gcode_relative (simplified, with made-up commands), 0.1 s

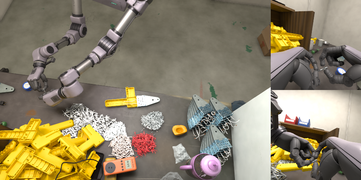R 689 -89 126, 52 56 -65, 78 0 63, 1, tips 15 35 109, 22 58 110, 5 44 75, -11 40 66, -27 38 59. L 696 -75 111, -15 -72 -68, -95 30 -10, 0, tips 16 -39 108, 21 -51 109, 5 -45 64, -12 -43 57, -28 -40 52. Base. Camera 897 546 1132, -40 -15 -91, -42 91 3

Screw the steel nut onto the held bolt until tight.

T1 G91 G1 X0.0 Y0.0 Z0.0 A0.0 B0.0 C0.0 S0.0
T1 M100 (index) -0.2 -2.5 0.1
